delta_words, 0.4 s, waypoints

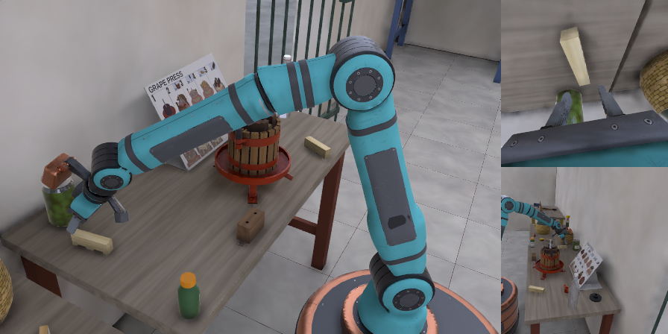R -389 761 896, -50 85 18, -33 0 -94, 50. Camera 837, 2 55 84, 100 -4 0

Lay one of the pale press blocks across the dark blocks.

R right 1 down 45 tipaway 0
